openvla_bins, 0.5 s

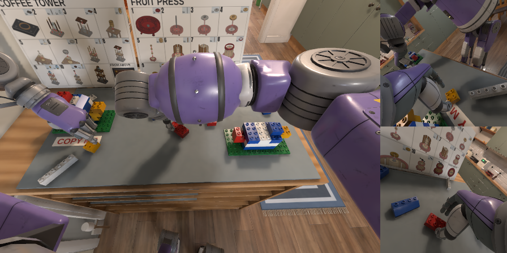R -37 -13 471, 0 58 82, 68 -60 42, 40, tips 15 19 124, 23 74 125, 6 75 125, -10 40 66. L -308 35 435, 1 57 82, -95 -26 19, 25, tips 15 -19 124, 15 -75 125, 6 -44 74, -10 -40 66. Base. Head 15 55. Camera 433, 0 -57 -82

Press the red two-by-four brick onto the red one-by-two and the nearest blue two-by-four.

129 135 137 128 128 128 100 128 129 128 128 126 128 128 126 128 128 128 128 128 128 129 128 128 128 67 128 128 128 128 128 128 128 128 128 128 128 128 128 128 128 128 128
